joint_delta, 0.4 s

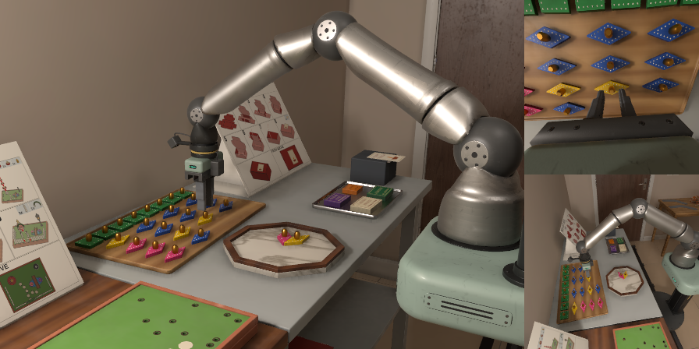R joints 15 56 19 74 -20 54 3, 676 -44 52, 0 0 -100, 10 -100 0, 26. Torso joints 509. Camera -93 1085 526, 46 -84 -28, -88 -48 1

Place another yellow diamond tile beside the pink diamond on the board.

R498508497500498491501500
